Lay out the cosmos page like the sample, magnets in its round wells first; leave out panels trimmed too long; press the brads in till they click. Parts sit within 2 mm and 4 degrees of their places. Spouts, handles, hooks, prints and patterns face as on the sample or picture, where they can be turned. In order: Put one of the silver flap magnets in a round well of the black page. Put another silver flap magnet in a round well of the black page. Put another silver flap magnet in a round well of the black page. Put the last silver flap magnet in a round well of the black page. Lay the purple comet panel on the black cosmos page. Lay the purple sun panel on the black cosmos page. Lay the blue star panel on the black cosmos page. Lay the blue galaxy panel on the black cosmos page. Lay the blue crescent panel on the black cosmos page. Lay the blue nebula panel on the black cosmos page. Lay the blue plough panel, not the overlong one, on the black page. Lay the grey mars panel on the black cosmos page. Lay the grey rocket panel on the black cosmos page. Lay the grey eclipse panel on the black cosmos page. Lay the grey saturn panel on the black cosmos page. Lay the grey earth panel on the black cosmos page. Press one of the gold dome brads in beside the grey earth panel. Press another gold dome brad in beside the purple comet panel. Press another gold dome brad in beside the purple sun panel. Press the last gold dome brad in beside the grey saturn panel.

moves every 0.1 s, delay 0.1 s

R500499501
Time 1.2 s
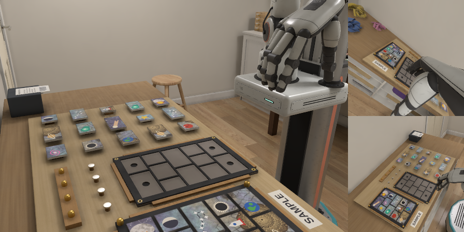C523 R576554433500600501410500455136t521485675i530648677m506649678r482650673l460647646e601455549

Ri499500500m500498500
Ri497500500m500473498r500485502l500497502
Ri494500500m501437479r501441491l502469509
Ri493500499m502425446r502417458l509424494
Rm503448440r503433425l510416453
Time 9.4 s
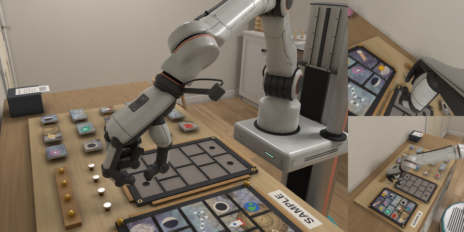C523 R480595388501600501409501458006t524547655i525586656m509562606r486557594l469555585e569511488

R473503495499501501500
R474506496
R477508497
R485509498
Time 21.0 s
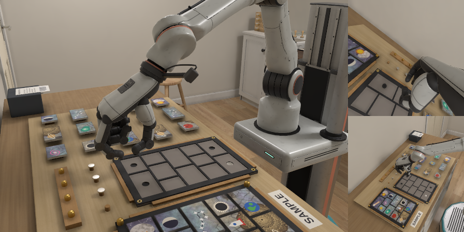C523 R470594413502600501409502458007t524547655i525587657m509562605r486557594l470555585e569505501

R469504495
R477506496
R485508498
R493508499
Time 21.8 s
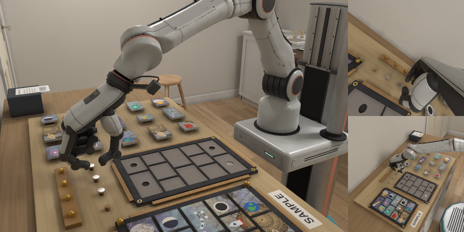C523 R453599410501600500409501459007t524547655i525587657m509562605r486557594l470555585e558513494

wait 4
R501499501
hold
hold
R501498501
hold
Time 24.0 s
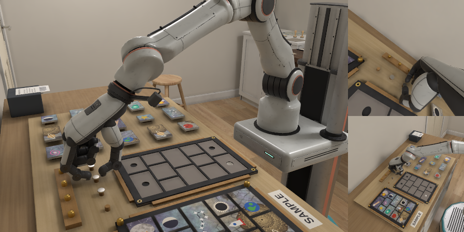C523 R454605408500600500409500459003t524549655i525584657m509562605r486557594l470555585e557514492

Rt500503500i501495500
Ri500495500
Rt500503500i500495500
Rt500504500i500495500
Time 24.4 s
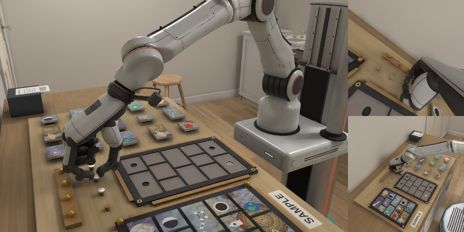C523 R454605408500600500409500459000t524553655i526578657m509562605r486557594l470555585e557514492

Rt500504500
Rt500504500
Rt500501499i500497498l501500499
Rt501502499i501496498m500500497r500501497l501501497
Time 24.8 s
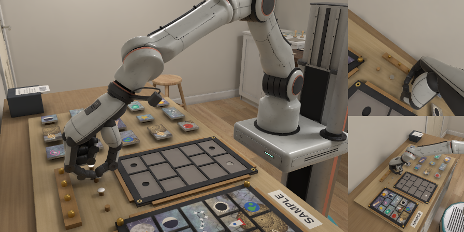C523 R454604408500600500409500459000t524557655i526575658m509562605r486557594l470555585e557514492

Rm500500495r500500496l501500496
Rr500500496l500500496
R500500501t500502499m500500496r500501496l500501497
Rm500500497l500501498
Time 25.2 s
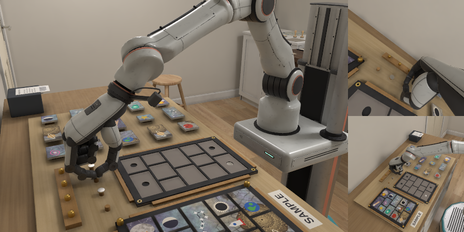C523 R454605408500600500409500459000t525557655i527574657m509562601r486557590l470556581e557514492

R499500500l500501498
Rm500500499r499501499
R498500500
R498500500m500500499
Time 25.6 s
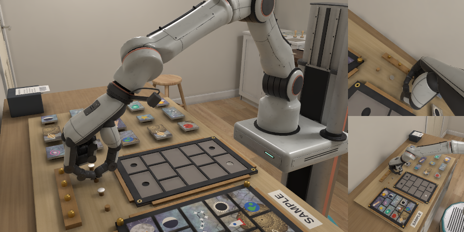C523 R453605407500600500409500459000t524557654i527574657m509562598r486558587l469557578e556515492

R498500500
R498500500
hold
hold
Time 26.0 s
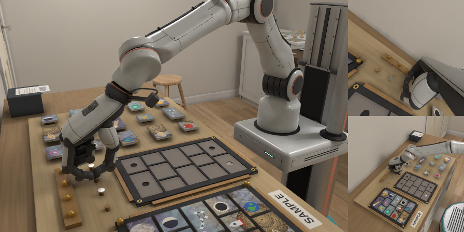C523 R452605407500600500409501459000t524557654i527574657m510562597r486558586l469557578e556516491

hold
R501500502i500498498
R502499502t500501499i500498499
R503499503
R504499503i500499499
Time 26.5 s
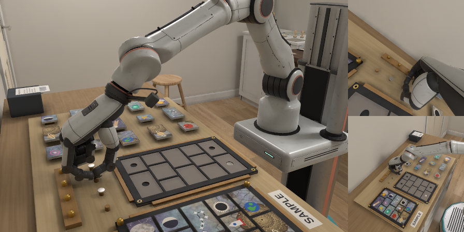C523 R453605407500600500409501459000t524556654i527574657m510562597r486558586l469557578e556515491

R504498502t500499500i500501499m499500502r500500501l501499501
R503498502t500496500i499506500m499499504r500499504l500500502
R503498502t500494500i499509500m499500508r500498505l500499502
R503498502r500498504l500500502
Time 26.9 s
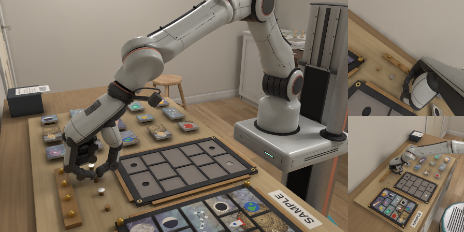C523 R454605408500600500409500459000t524554654i526578656m509561600r486557589l469557580e557514492

R503499502r500500503l500500502
R503499502r500501502l501500502
R503500502i500501500r500501502l501500502
Rl501500502
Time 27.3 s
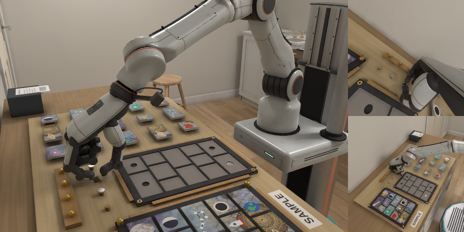C523 R455605408500600500409500459002t524550654i526583657m509562605r486557593l469557582e558514493

Rl500499502
R500500501
hold
hold
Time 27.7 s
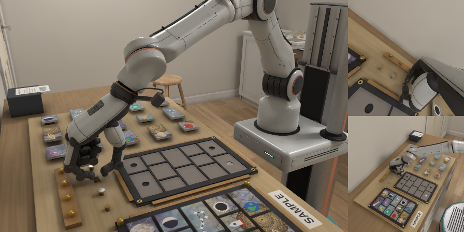C523 R455605408500600500409500459002t524550654i526584657m508562605r486557594l469556584e558514493

R501497501t500497500i499504500l501500500
R501496502
R503497503i500503500
R506499505
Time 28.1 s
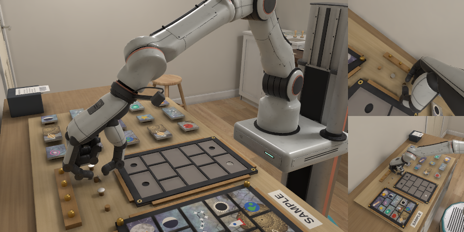C523 R455604408500600500409500459006t524547654i525587657m508562605r486557594l470556584e558513493

R507499504
R507498504t500500501
R506499504i499500500
R506499503
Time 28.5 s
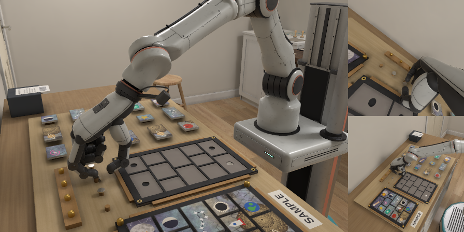C523 R458605410500600500409500459007t524547655i526588657m508562605r486557594l470556584e560512494

R505499503
R505498503
R502496504
R500493505
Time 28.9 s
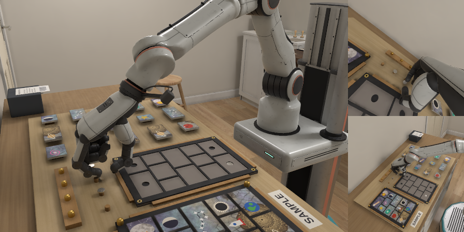C523 R460604411500600500409500459007t524547655i525588657m508562605r486557594l470556584e561510495

R499492506
R499492505
R499495503
hold
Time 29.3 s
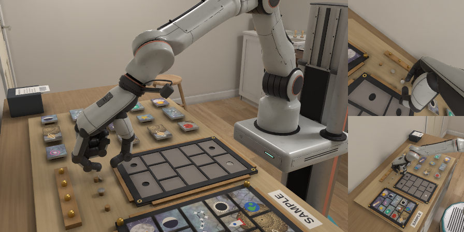C523 R460602412500600500409500459007t524547655i525588657m508562605r486557594l470556584e562509497

hold
hold
R493499501t500501499i500498500
R486500501t500502499i500499499m500500499r500500499
R483503502t501502499m500500496r500500496l500500497
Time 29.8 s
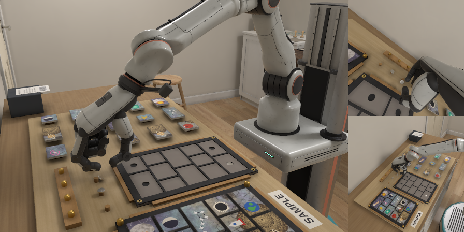C523 R458601412500600500409500459006t524547655i525587657m508562605r486557594l470556584e561510496

R485505501t501500500i500501500m500500501r500500499l500500501
R490507501t500501500i500499500m500500499r500500498l500500499
R495508501m500500497r500501497l501501498
R498508501m500500495l501501496
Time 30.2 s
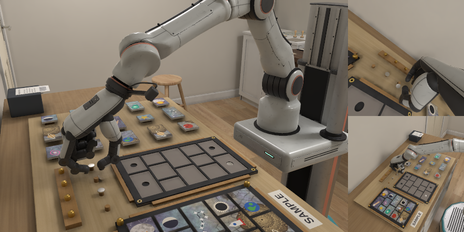C523 R452604412501600501409501458005t525549654i525587656m509562604r486557592l470556584e557513494

R500507500m500500496r500501496l500501497
R502504498t500499500i500501500m500500505r500499504l500499504
R503500495t500501500i500499500m500500503r500499503l500499502
R504499494i500499500m500501500r499500500l501500500
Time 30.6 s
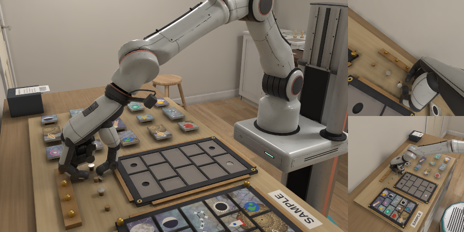C523 R451607412500600500409501459003t524549654i525586656m509562600r486558589l470556581e556514493

R504499493i500499500m500500496r500501496l501501497
R504499492t500499501i500500501m500500504r500500503l500499503
R504499491m500500503r500500503l500500503
R504499492m500500503r500500503l500500503
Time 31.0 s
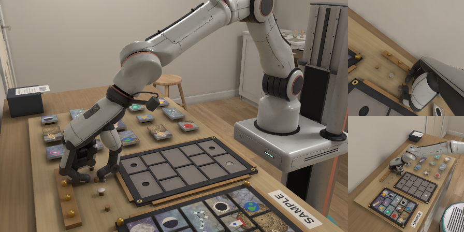C523 R453607408500600500409500459003t524550654i525586656m509561601r486557590l470556582e556515492

R503499494t500499500m500500502r500500501l501500501
R502497497r500500501
R502495500t500497500i499501500
R504490501t500498500
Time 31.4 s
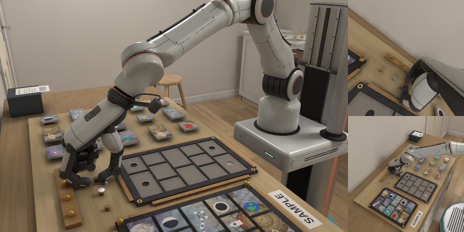C523 R454607405500600501409501459004t524548655i525586657m509561605r486557593l470556585e556516490

R506486501
R508485501
R508487500
R506491500
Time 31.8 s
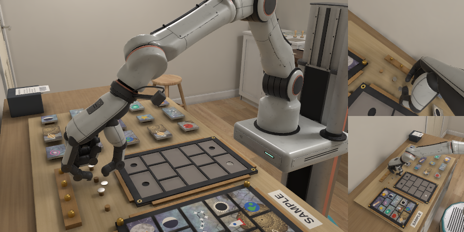C523 R456602405500600500409500459007t524547655i525587657m509561605r486557594l470556585e558514492

R503495501
hold
hold
hold
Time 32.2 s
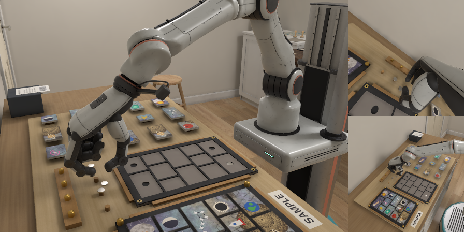C523 R458600405500600500409500459007t524547655i525587657m509561605r486557594l470556585e559513492

hold
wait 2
R502508502t500502499i500499499
R504517502t501503499i501498499m500500497r500500497l500500497
R503516502t500501500i500500499m500501500r500499500l500500499
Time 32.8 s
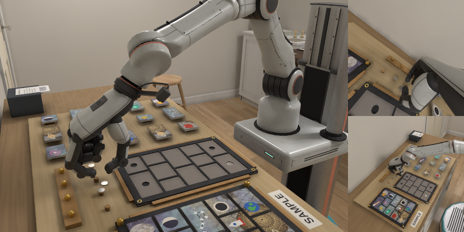C523 R458603405500600500409500459005t524548654i525587657m509561605r486557593l470556585e559513492

R501508501t500501500i500499499m500500498r500500498l500500498
R501503501t500501500m500500496r500501497l500501497
R501502501r500501496
Rm500500496r500501497l501501497
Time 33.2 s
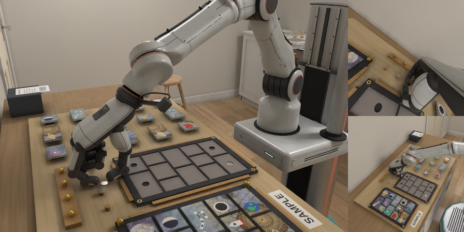C523 R459606405500600500409500459003t524549654i525586656m509562601r486558590l469556581e559513492

Rm500500497r500501497
hold
Rl500500499
Rm500500499
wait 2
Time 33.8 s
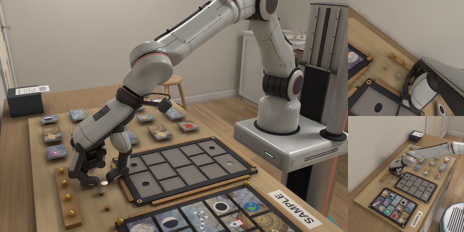C523 R459607405500600500409500459003t525550654i525586656m509562597r486558586l470557578e559513491

R500500501i500499500
hold
hold
Rt500500501i500500501m500500509r500499507l501498506
Rt500501500i500501500m500500508r500499506
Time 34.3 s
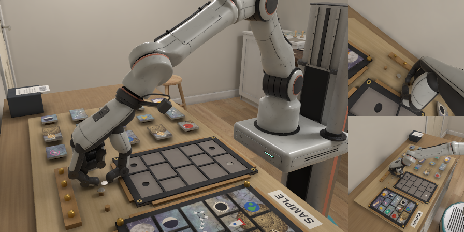C523 R459607405500600500409500459002t525550654i525585656m509562597r486558587l470557578e559514491

Ri500499500m500500502r499500502l500500501
Rt500499500i500500501m500501502r499500502l500500501
R501500501i500500501
hold
Rr500500501
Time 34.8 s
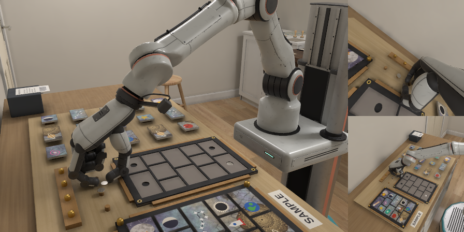C523 R459607405500600500409500459003t525549654i525586657m509562605r486557593l470555584e559514491

R500500502
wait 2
Ri500499500
hold
R500499501
hold
Rt499500501
Rt499502501i500497500
Rt500505500i501495500
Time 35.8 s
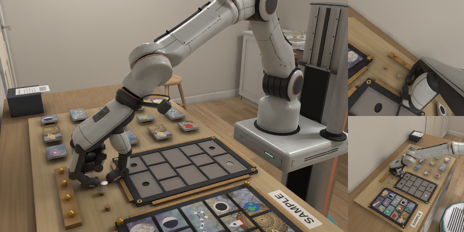C523 R459607405500600500409501459003t525549655i526585657m509562606r486557594l470555584e559514491

hold
Rt500504500i500495500
R501499501t500501499i500498499m499500499r500500499
Rt500502498i500497498m500500495r500500496l501501497
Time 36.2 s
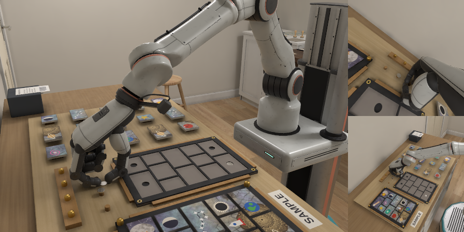C523 R458607405500600500409500459000t524552656i526581658m509562606r486557594l470555584e559514491

Rl501501496
R501498502t501505498i501496498m500500495r500500496
R501497502m500500496r500500496l500501497
R500496501t501504498m500500496r500501496l500501497
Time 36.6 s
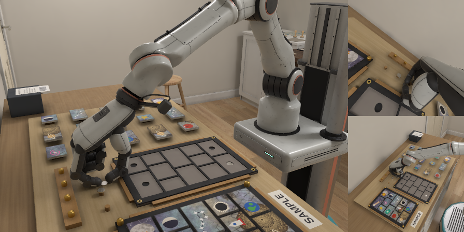C523 R459607405500600500409500459000t524551655i526581657m509562600r486557590l470556581e559514491

R500495501t501504498m500500496r500501496l500501497
R500496501
Ri500496498m500500498r500502498l501500498
hold
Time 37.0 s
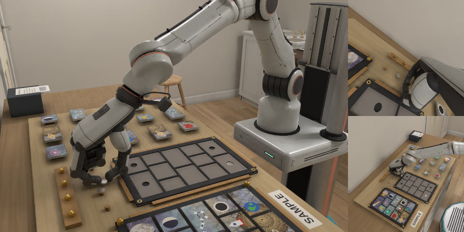C523 R459606405500600500409500459000t524551655i526581657m509563595r486558585l469557577e559513492

hold
R501494501
R502487502
R507478505
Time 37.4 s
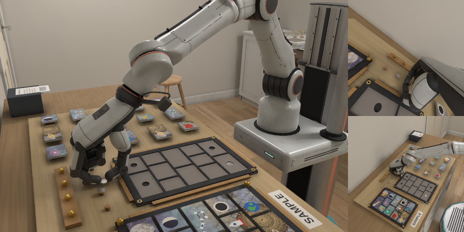C523 R459606405500600500409500459000t524551655i526581657m509563594r486560584l470557576e559513492

R515474510
R529478518
R541485525
R546492528
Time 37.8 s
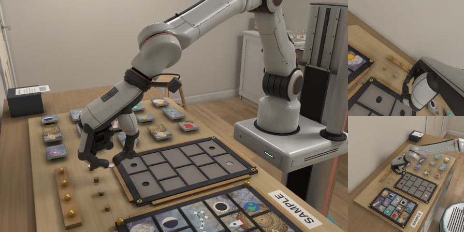C523 R465596409500600500409500459000t524551655i526581657m509563594r486560584l470557576e566507498

R546496529
R546499529
R548500530
R547500529
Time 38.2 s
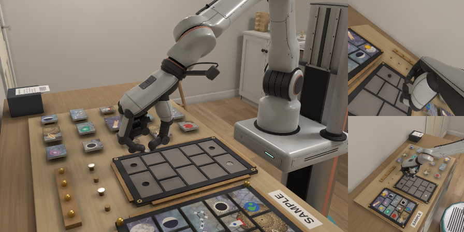C523 R485594421499600499409499459000t524551655i526581657m509563594r486560584l470557576e582498511

R547500529
R547501528
R547504529
R543507527
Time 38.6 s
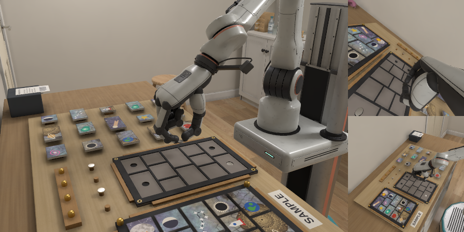C523 R506595433499600499409499459000t524551655i526581657m509563594r486560584l470557576e596495527

R536509523
R528513517
R521515512
R513515508
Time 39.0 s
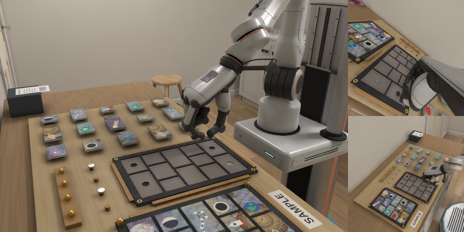C523 R522598443499600500409499459000t524551655i526581657m509563594r486560584l470557576e606496540

R506512504
R502508501
R500504501
R500501501
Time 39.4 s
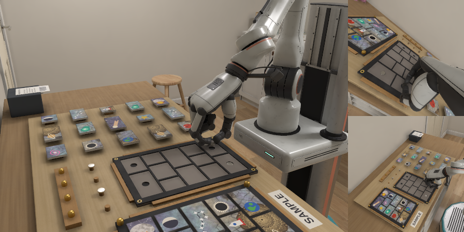C523 R525604445500600500409500459000t524551655i526581657m509563594r486560584l470557576e606496541

hold
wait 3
R499500500
hold
hold
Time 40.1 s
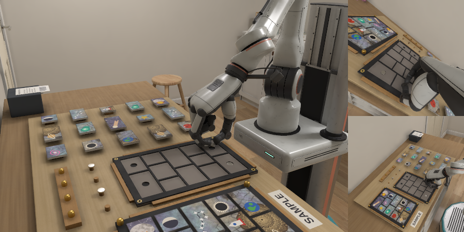C523 R525604445500600500409500459000t524551655i526581657m509563594r486560584l470557576e606496540

hold
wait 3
R499502501
R499505501
R499505501
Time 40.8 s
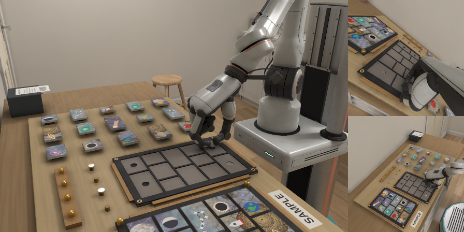C523 R525605445500600500409500459000t524551655i526581657m509563594r486560584l470557576e606496540

R500503501
hold
R501500501t500503499
Rt500501500i500499500
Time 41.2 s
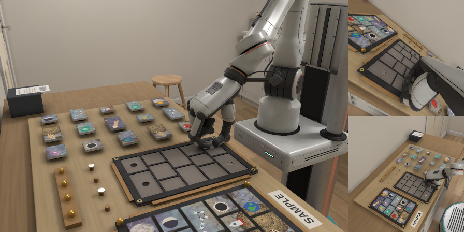C523 R525606445500600500409500459000t524551655i526581657m509563594r486560584l470557576e605496539

Rt500499500i500501500
R500500500t500499500i500502500
Rt500498500i499503500
Rt500497500i499503501
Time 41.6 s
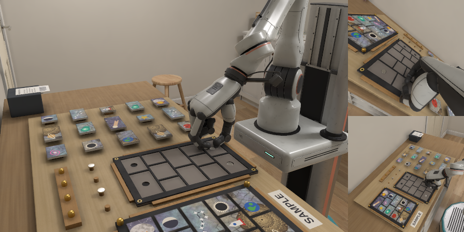C523 R525606445500600500409500459000t524551655i526581657m509562594r486560584l470557576e605496539

Rt500497500i499504501
R500500501
Ri499504500
hold
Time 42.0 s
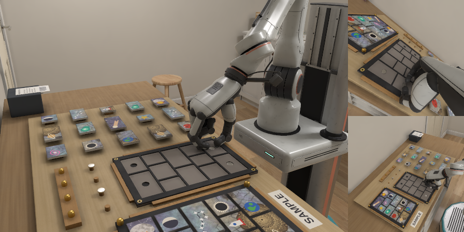C523 R525606445500600500409500459005t524548655i525585657m509562594r486560584l470557576e605496539

hold
hold
R500495501i500501501
R499489500t501497500i500502501
R495481497t501498500i500501500m500500501r500500501l500500501
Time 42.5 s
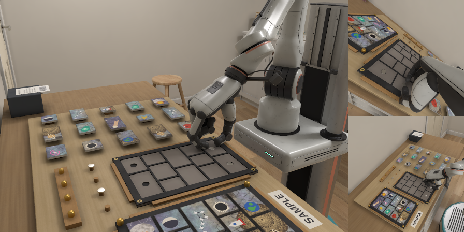C523 R525605445500600500409500459006t524547655i525587657m509562594r486560584l470557576e606496540

R489476492t500499500m500499506r500498504l500500504
R477478484t500501500i500499500m500499508r500498506l500500504
R467485476501500500500i500499500m500500507r500499507l500500504
R461492472r500499504
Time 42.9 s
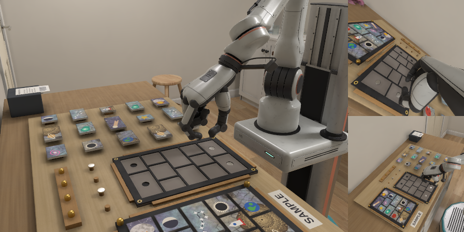C523 R518596440500600501409500459007t525546655i525587657m509561601r486558589l469557580e604496537

R461496471m499500503r500500503l500500502
R460498472499500501500l500500502
R461499472r500500502
R461499472l501499501
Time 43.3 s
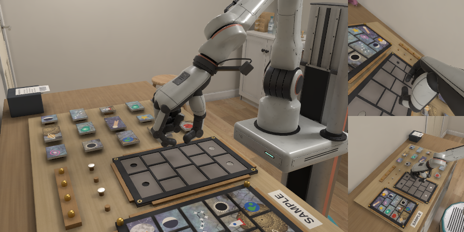C523 R501595427501600502409502458006t525547655i525587657m509561605r486557593l469557583e592496521

R460499472m500501501l501499501
R461499473
R460499472l500499501
R461499472
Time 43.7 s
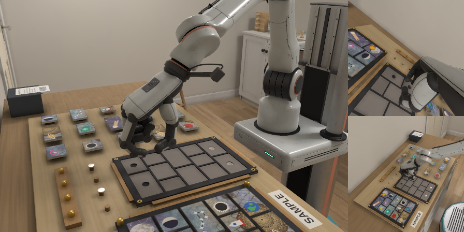C523 R484595415501600502409502458007t525547655i525587657m509562605r486557594l470556584e579500507

R461499472
R464500474
R468502478
R475504482
